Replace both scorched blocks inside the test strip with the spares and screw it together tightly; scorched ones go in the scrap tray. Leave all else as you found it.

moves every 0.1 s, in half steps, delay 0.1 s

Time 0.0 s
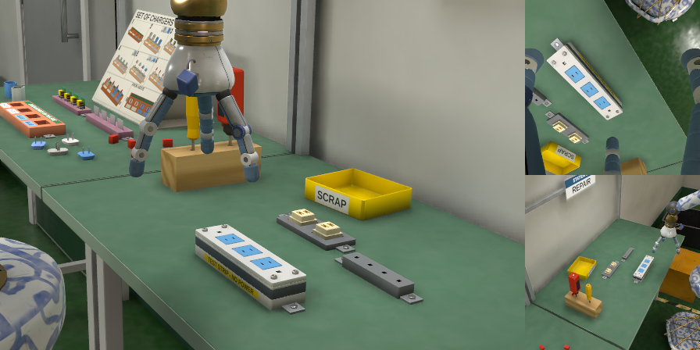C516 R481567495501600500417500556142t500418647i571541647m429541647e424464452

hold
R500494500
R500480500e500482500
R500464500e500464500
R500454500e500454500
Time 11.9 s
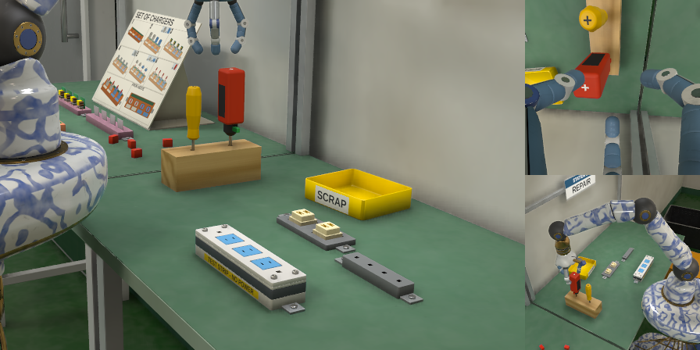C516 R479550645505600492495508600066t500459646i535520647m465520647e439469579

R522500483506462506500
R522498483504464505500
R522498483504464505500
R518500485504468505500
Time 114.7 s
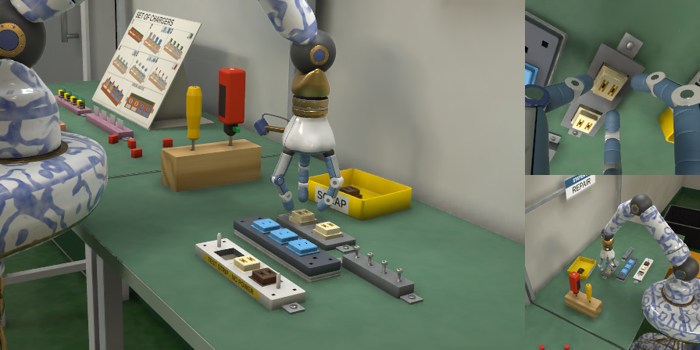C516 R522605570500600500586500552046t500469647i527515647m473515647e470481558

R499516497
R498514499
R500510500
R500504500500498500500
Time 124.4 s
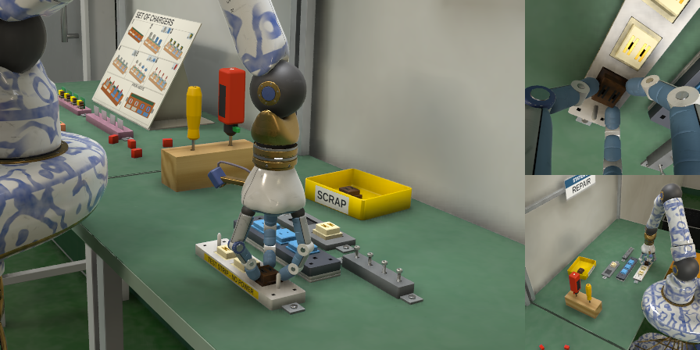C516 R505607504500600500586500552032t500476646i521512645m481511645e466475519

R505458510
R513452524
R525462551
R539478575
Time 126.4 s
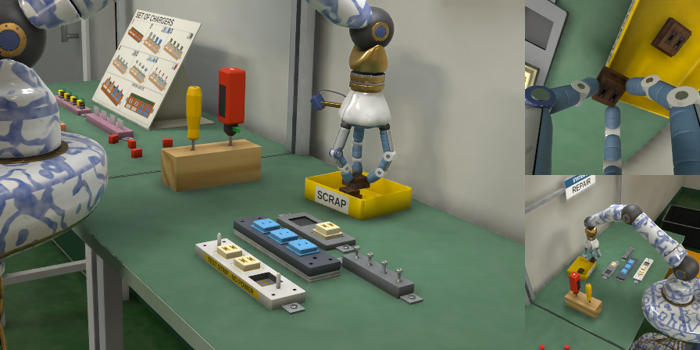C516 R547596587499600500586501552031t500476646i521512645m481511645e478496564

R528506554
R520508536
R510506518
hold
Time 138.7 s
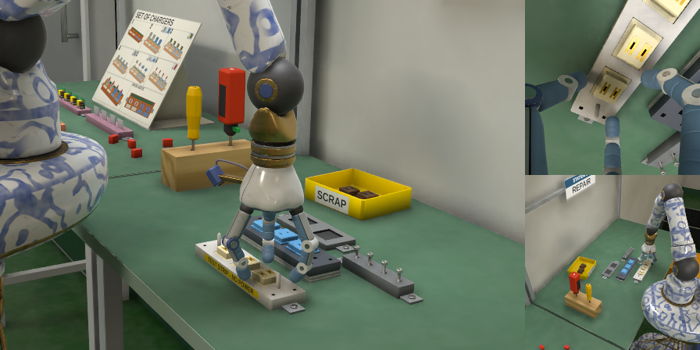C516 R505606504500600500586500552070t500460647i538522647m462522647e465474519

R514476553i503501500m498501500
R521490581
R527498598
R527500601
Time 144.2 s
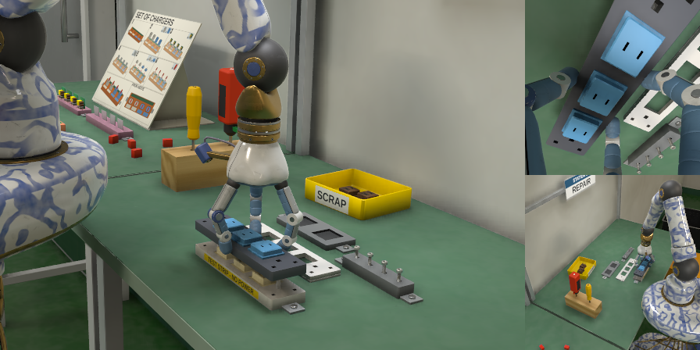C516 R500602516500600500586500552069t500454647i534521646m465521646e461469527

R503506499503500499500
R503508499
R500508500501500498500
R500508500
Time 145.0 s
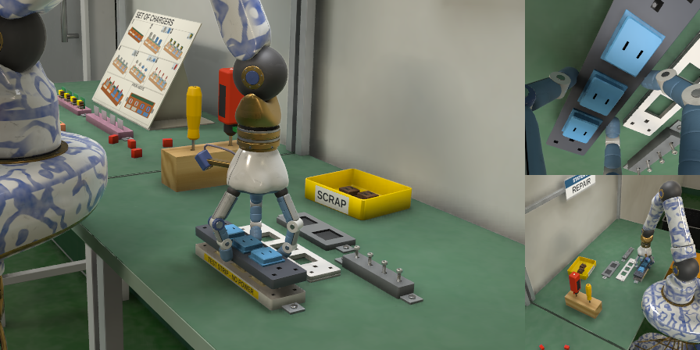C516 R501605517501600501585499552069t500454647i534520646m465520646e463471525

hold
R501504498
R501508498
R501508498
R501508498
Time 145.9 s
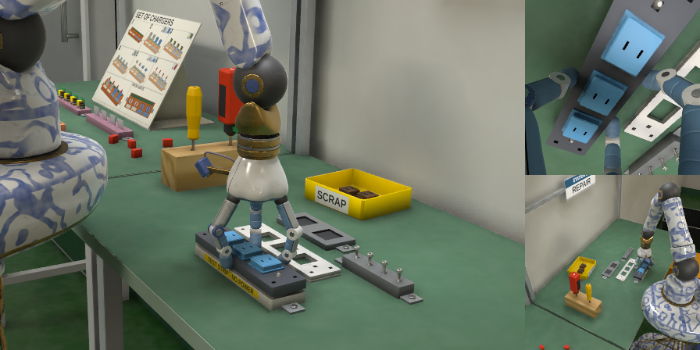C516 R501608517501600501586499552069t500454647i535520646m465520646e464472524

hold
hold
hold
Rt500511498i497494499m503494499
Rt500504500i499498500m501498500
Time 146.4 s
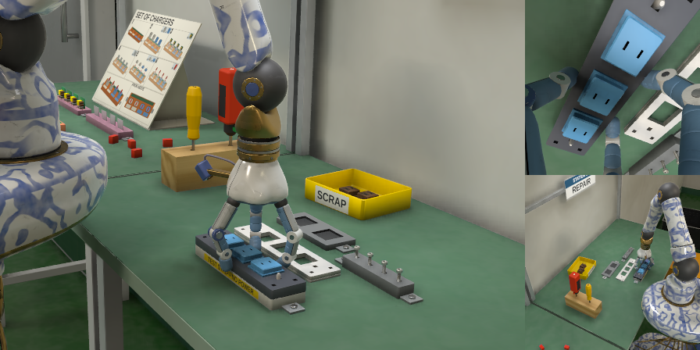C516 R501609517501600501586499552069t500454647i535520646m465520646e465473524

Rt500499500i501500500m499500500
Rt500499500i501500500m498500500
Rt500498500i502500500m497500500
R500500500t500498500i502501500m497501500
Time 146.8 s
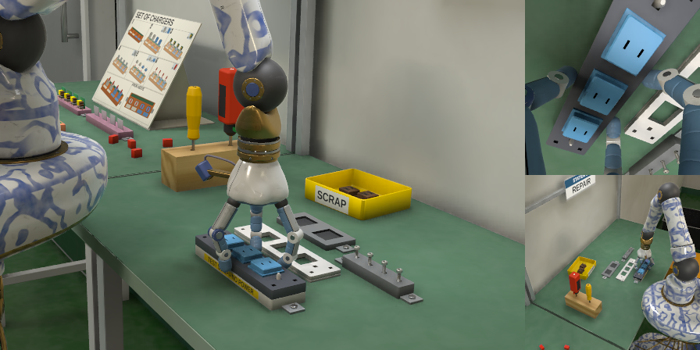C516 R501609516501600501586499552072t500451647i536521646m465522646e465473524

Rt500495500i507503500m492503500
Rt500493500i510505500m490505500
Rt500496500i508504500m492504500
Rt500501500m496502500
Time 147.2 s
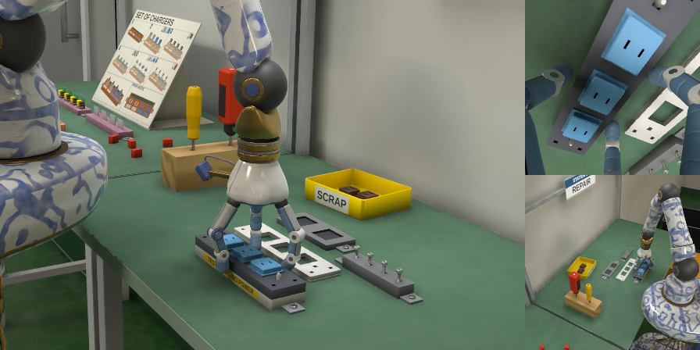C516 R501609516501600501585499552087t500446647i543525646m457525646e465473524

R500496500i501501500
R500478500
R500460500
R502448504
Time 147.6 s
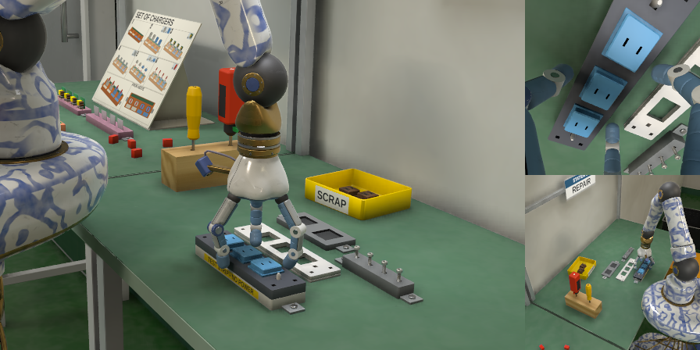C516 R501606516501600501585498552089t500447647i545526646m455526646e464472525

R508448514
R523466540499500502500
R539486566
R549502581499500502500
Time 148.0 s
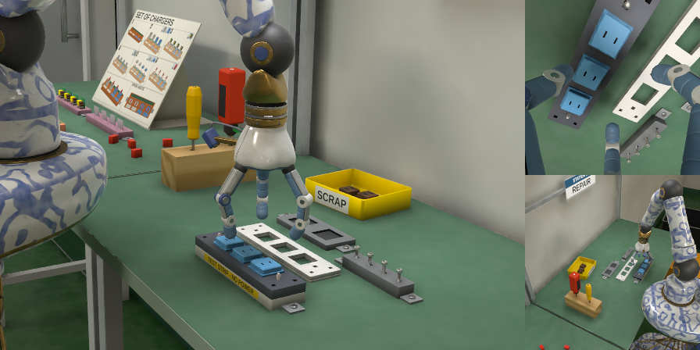C516 R504597522501600501585499552089t500448647i545526646m455526646e458467529

R549510584
R538528568
R526544546500500500500
R513548524
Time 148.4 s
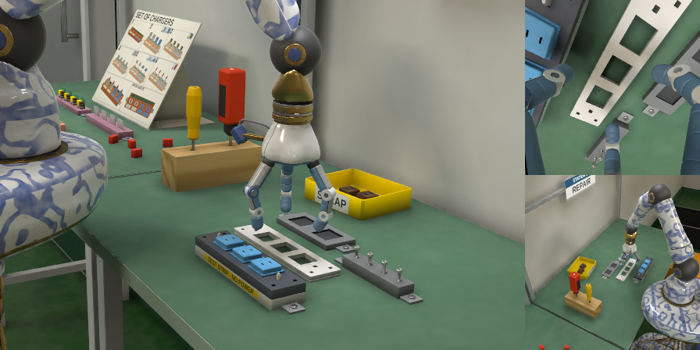C516 R513601538500600500586500552089t500448647i545526646m455526646e464471538

R505540510
R501522503
hold
hold
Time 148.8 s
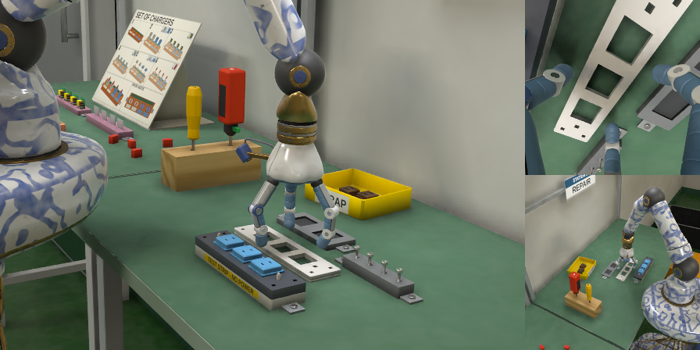C516 R514608540500600500585500552089t500448647i545526646m455526646e470477540

hold
hold
R501510498
R503520499
R503522499
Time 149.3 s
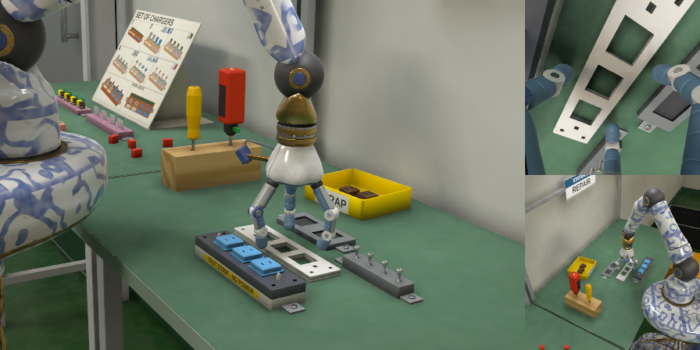C516 R514609540500600500585500552089t500448647i545526646m455526646e471477540

R500518500
R500510500
R500504500
hold
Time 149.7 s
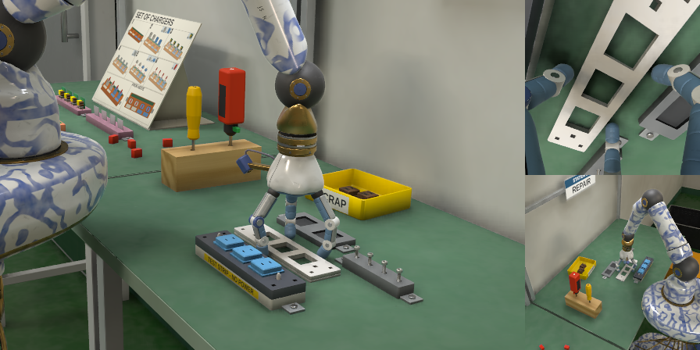C516 R515613540500600500585500552089t500448647i545526646m455526646e473480540

hold
Rt500505499i495497500m505497500
Rt500511499i490494500m510495500
Rt500502500i496497500m505497500
Rt500505500i493496500m508495500
Rt500509499i489493498m513492498
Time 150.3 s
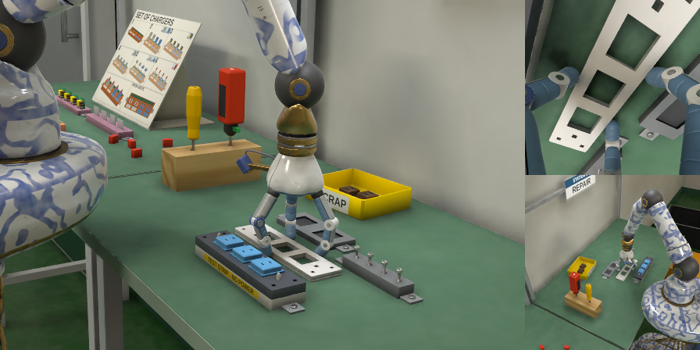C516 R515613540500600500585500552077t500453646i539523647m460524646e473480540

Rt500511499i488493498
Rt500513498i489492498m512492498
R500496500t500515497i492492498m508492498
R500490500i493491498m507491498
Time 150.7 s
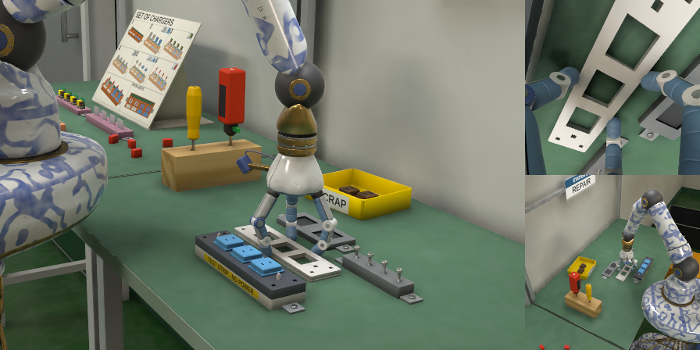C516 R515613540500600500585500552068t500454647i533522646m466522646e473480540

R500486500t500513498i494491498
R500484500i491492497m510492497
R500482500
R500486500
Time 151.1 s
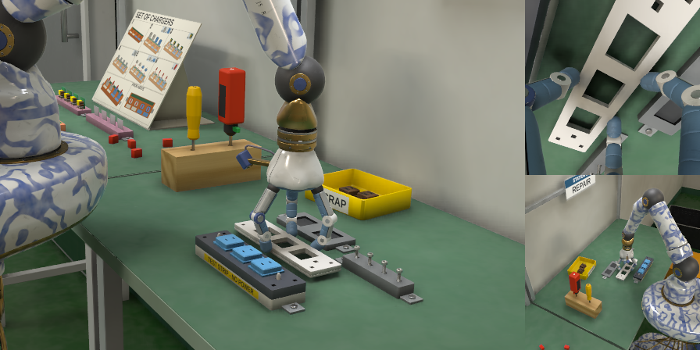C516 R515610540500600500585500552067t500455646i533522646m467522646e471479540

Rm507492498
hold
hold
R500486500
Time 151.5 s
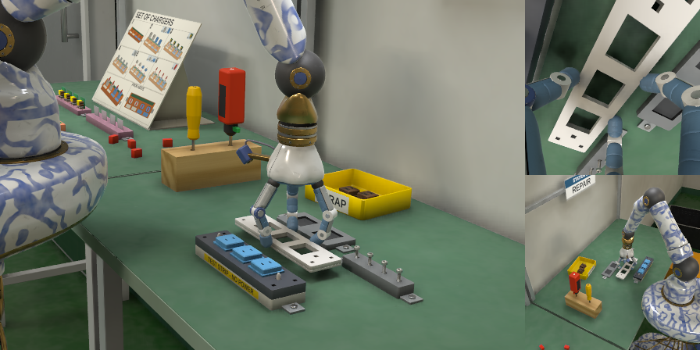C516 R515609540500600500585500552065t500455646i531522645m469522645e471477540

R500472500i493491498
R500468500
R498470499i494491498m506491498
R491470488
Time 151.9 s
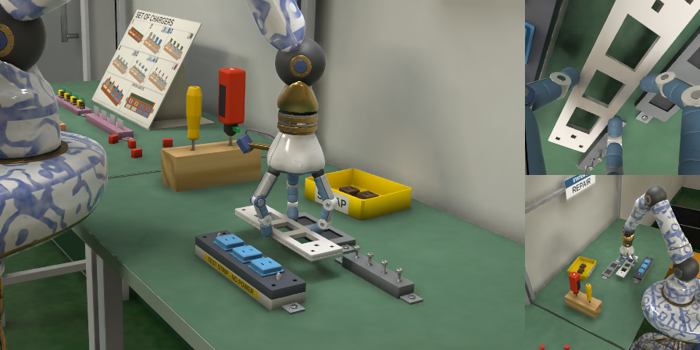C516 R515603540500600500585500552065t500455646i531522645m469522645e468475540

R483474473
R475484457
R468494445
R464498440
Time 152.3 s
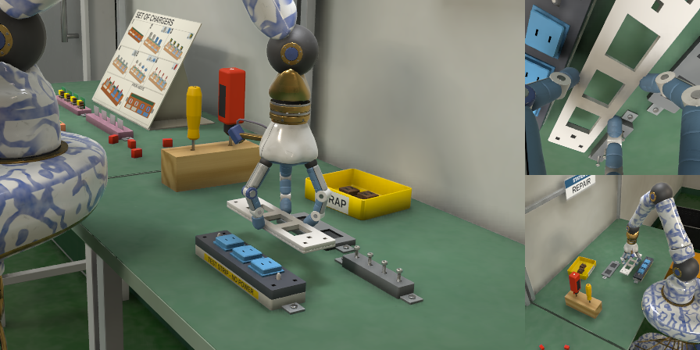C516 R511599533500600500585500552065t500454647i532521645m469521645e464471537

R464498440499500502500i494490499m505490499
R464500443
R468502448
R476508462
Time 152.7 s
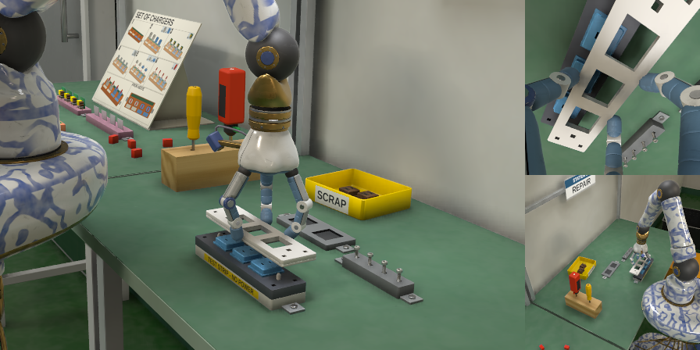C516 R503599521500600500585500552065t500454647i531521646m468521646e460468530

R485514479
R494512491t500513498i496491498m505492498
Rt500512498m504492498
Ri497491498
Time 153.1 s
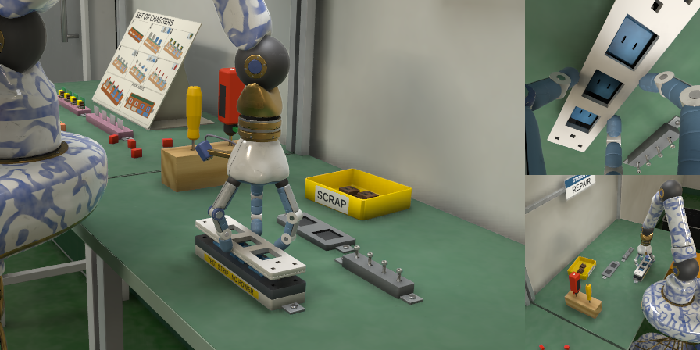C516 R500602516500600500585500552065t500454647i532521646m468521646e460469527

hold
Rt500513498i495490498m505491498
R500502500
R502506501500498500500t500514498
R502508501
R500508500
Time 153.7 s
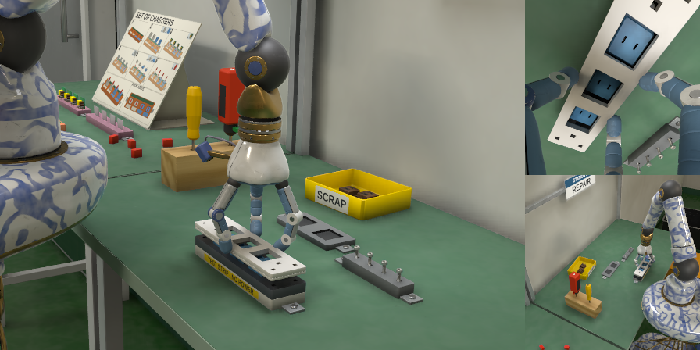C516 R500602516500600500585500552065t500454647i532520646m469520646e461469527

R500508500
R500508500
R500506500
R500506500
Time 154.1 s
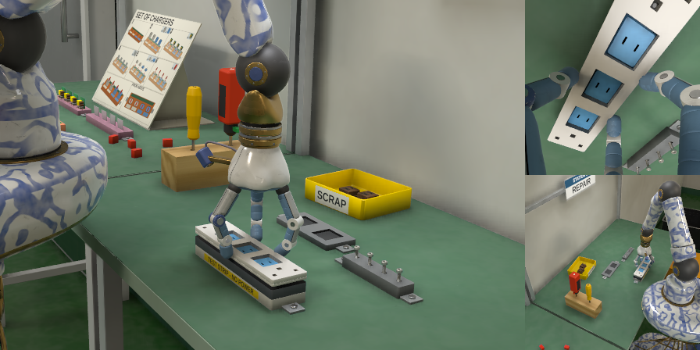C516 R501604517500600500585500553065t500454647i532520646m469520646e462470526

R500506500
hold
hold
Rm504491499
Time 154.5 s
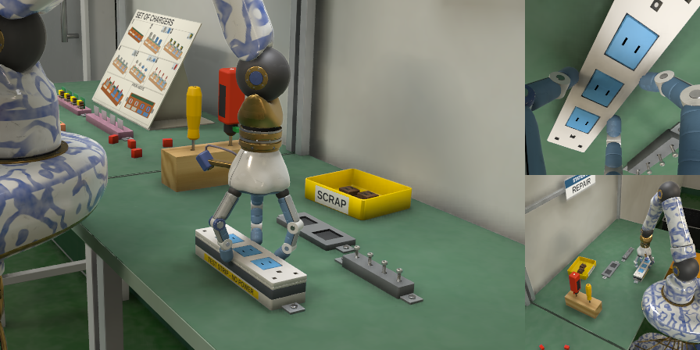C516 R501605517500600500585500553065t500454647i532520646m469520646e463471526

Rt500510499i496494499m503494499
Rt500504500i499498500m501498500
Rt500499500i501500500m499500500
Rt500499500i501500500m499501500
Rt500498500i502501500m498501500
Rt500498500i502501500m498501500
Rt500495500i507503500m493503500
Ri510503500m491503500
Rt500499499i508502500
Rt500502499
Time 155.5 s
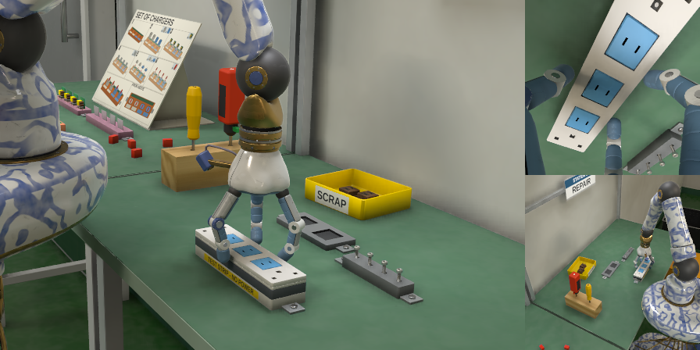C516 R501605517500600500585500553079t500447647i538524646m462524646e463471526

R500496500t500503500
R500484500
R500474500
R500480500t500501500m499500500
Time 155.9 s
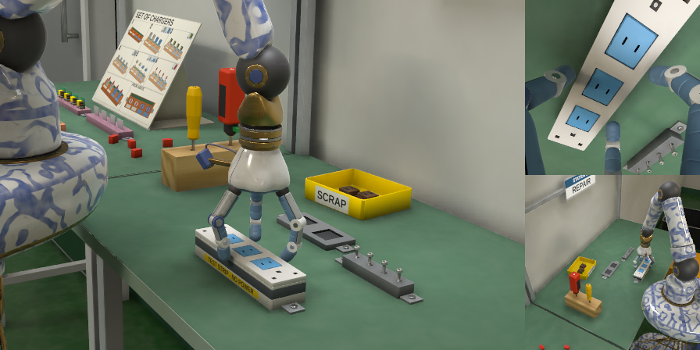C516 R501604516500600500585500553083t500450646i543525646m458525646e462470526

hold
R500500500
hold
R503498499500502500500t500503500i497499500m502498500
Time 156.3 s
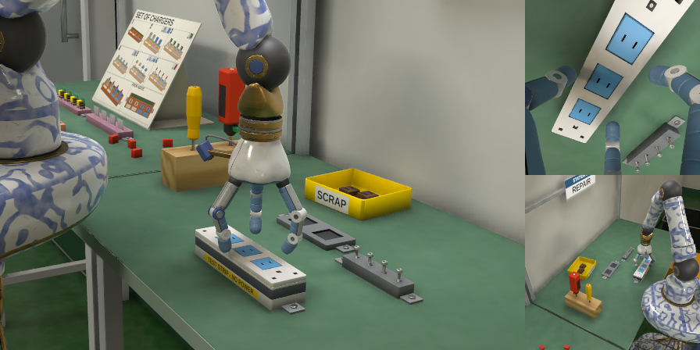C516 R501601516500600500585500553083t500450646i543525646m458525646e461469527

R525498494500508500500t500508500i493496500m507495500
R551496489500514500500t500512500i490494500m510494500
R576500483500522500500t500512500i490494500m510494500
R591502478500528500500t500512500i490494500m510494500
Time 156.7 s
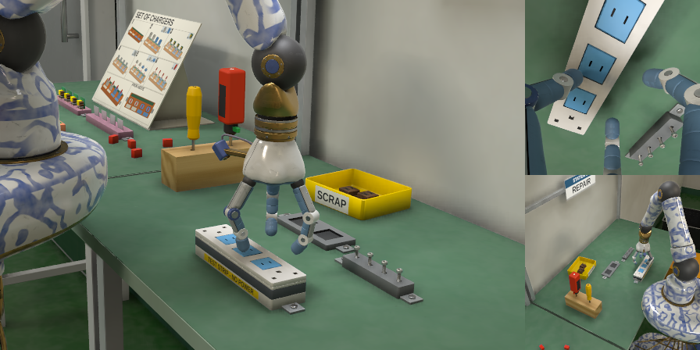C516 R508601515499600500589500546066t500460647i536521646m465520646e463470527

R600504474498530499500t500512500i490494500m510495500
R604504475499530497500t500512500i490494500m510495500
R604504475499530497500t500512500i490494500m510495500
R602504475499530497500t500505500i490494500m509494500
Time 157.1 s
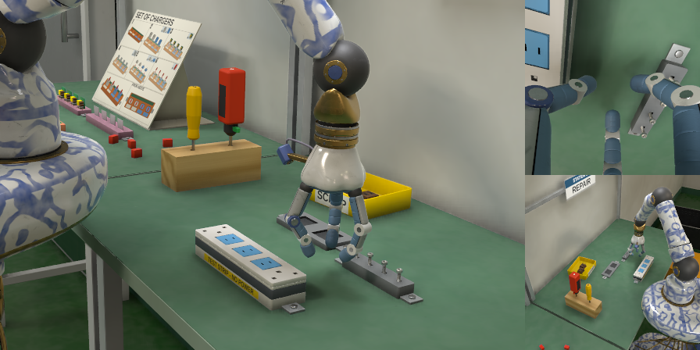C516 R529602510499600500597501526039t500474647i524514646m476514646e472480527

R591504478498528499500t500505500i496498500m503498500
R579504482498524499500t500503500i496498500m504498500
R560504485499518497500t500502499i498499499m502499499
R541506490501512498500t500505498i493496497m507496497
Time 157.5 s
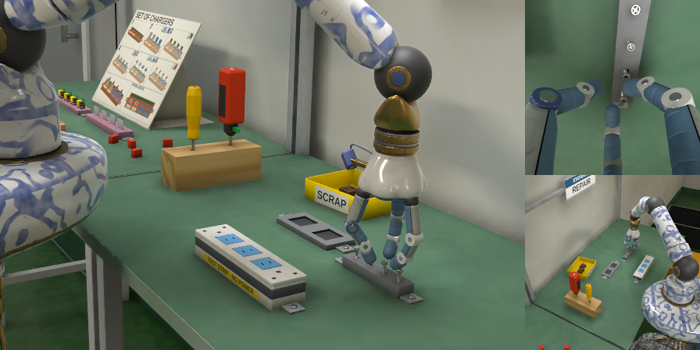C516 R547602505499600500600501507024t500481647i517510647m482511646e482494526

R520504494501506498500t500501500i500499500m500500501
Rt500503499i497498499m503498499
Rt500505498i494496497m506496497
Rt500499500i500501500m500499500
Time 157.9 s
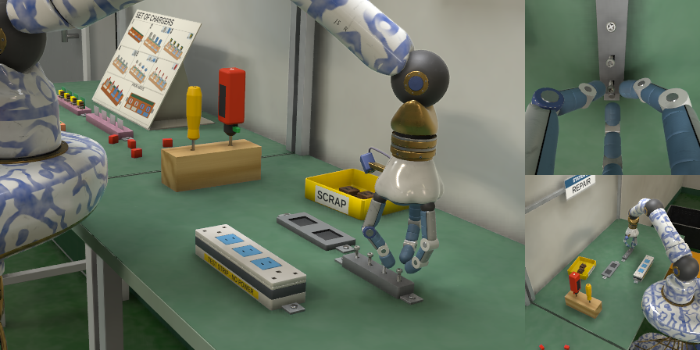C516 R551603504500600500600500503017t500484645i514508645m485509645e484499525

R500502500t500502500i497499499m503498499
R499508497t500496502i505503503m496502503
R499516497m497502502
R499518497
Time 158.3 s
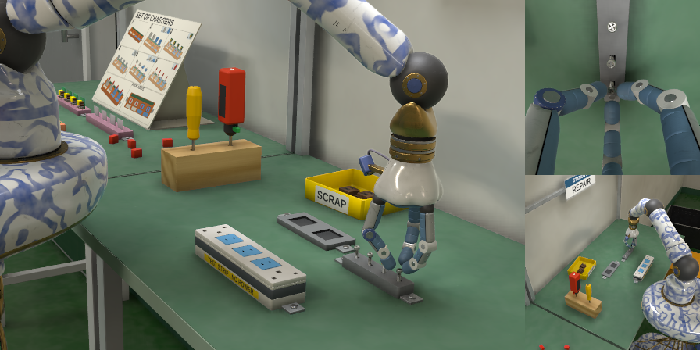C516 R551604504500600500600500503015t500484646i513508645m487507645e484499525

R500516500
R500510500
hold
hold
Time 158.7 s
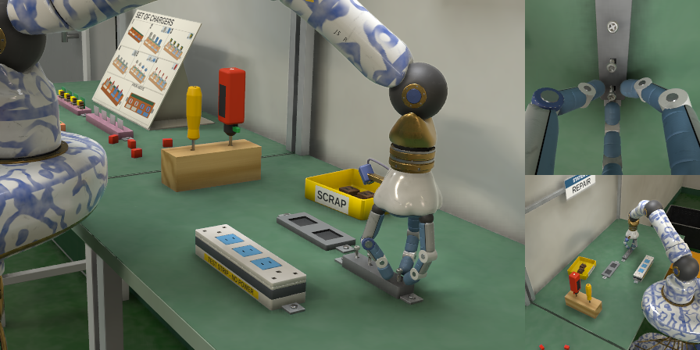C516 R551607504500600500600500503020t500482646i516509647m485509646e485501525

hold
Rt500505500i496497500m504498500
hold
Ri495497500m504498500
Rt500505500i495498500m504498500
Ri495498500m504498500
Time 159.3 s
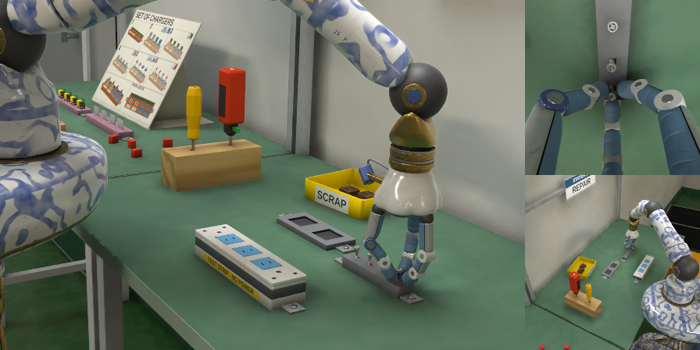C516 R551607504500600500600500503012t500487646i512507647m488507647e485501525

Rt500505500i495497500m504498500
Rt500505500i495497500m505497500
Rt500502499i496498498m504498498
Rt500505496i492495494m508495494
